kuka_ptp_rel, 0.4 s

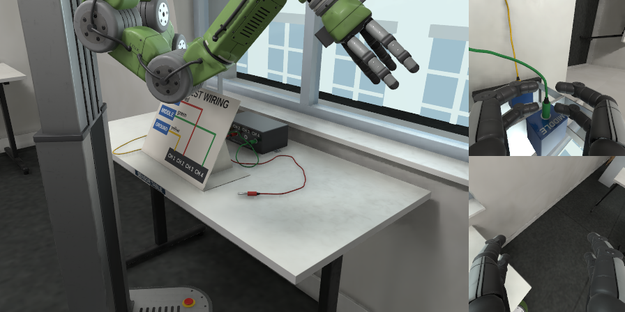R joints 23 -17 62 95 141 116 -143, 538 -390 462, 65 -28 -71, -22 -96 18, 126, tips 18 -74 147, 18 74 147, -18 74 147, -18 -74 147. L joints 69 -10 47 52 -13 -80 -92, 129 705 166, -38 52 -77, -45 62 64, 23, tips 19 19 130, 18 -20 130, -18 -20 131, -18 19 130. Torso joints 828. Base. Camera 221 -1075 609, 7 92 -39, 100 -8 0

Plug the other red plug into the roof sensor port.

L: PTP_REL {A1 -3.99, A2 -4.48, A3 3.71, A4 3.55, A5 1.22, A6 -6.75, A7 6.21}
L: GRIP(22.9)
